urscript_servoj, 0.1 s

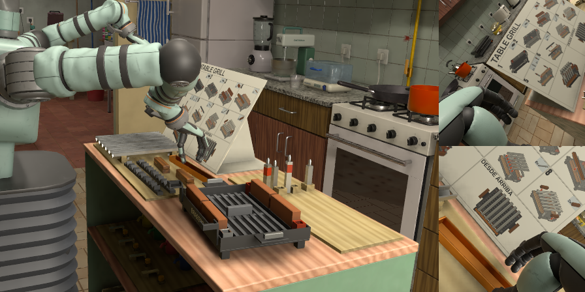R joints 96 57 -98 121 -155 75 -105, 485 -117 927, 0 0 -100, 100 7 0, 33, tips 12 17 105, 17 62 105, 4 62 105. L joints 51 85 -18 99 120 -90 28, 509 370 1117, 0 -1 -100, -90 44 0, 40, tips 13 -13 104, 18 -65 105, 3 -66 105. Torso joints 248. Base. Camera -73 -1350 1340, 44 85 -27, 89 -45 4
servoj([1.6740, 1.0035, -1.7143, 2.1095, -2.7065, 1.3126, -1.8284]) # right
rq_move(152) # right
set_thumb([0.012, 0.017, 0.105]) # right
set_index([0.017, 0.062, 0.105]) # right
set_middle([0.004, 0.062, 0.105]) # right
servoj([0.8833, 1.4794, -0.3070, 1.7233, 2.1020, -1.5781, 0.4882]) # left
rq_move(129) # left
set_thumb([0.013, -0.013, 0.104]) # left
set_index([0.018, -0.065, 0.105]) # left
set_middle([0.003, -0.066, 0.105]) # left
set_torso([0.248])
set_base([0.000, 0.000, 0.0000])

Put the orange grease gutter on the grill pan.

servoj([1.6608, 0.9945, -1.7193, 2.1019, -2.7226, 1.3087, -1.8193]) # right
rq_move(153) # right
set_middle([0.004, 0.061, 0.105]) # right
